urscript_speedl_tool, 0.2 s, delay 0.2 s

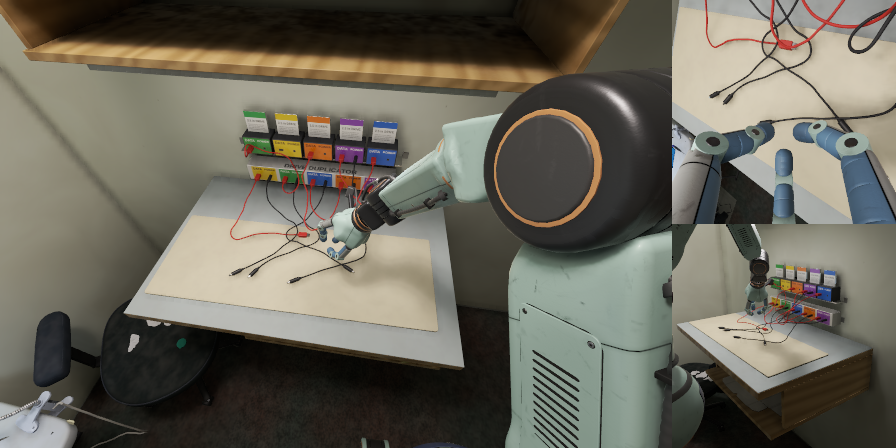R -13 580 425, -47 85 24, 80 52 -29, 22, tips 0 -19 147, 16 9 147, -16 9 146. Base. Head 8 50. Camera 1554, 0 77 64, 100 0 0

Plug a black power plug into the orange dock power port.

speedl(in_tool([-0.044, -0.003, 0.103, 0.09, -0.44, -0.54]), a=5)
rq_move(215)
set_thumb([0.000, 0.000, 0.000])
set_index([0.000, 0.000, 0.000])
set_middle([0.000, 0.000, 0.000])
set_base([0.000, 0.000, 0.00])
set_head([0.00, 0.00])
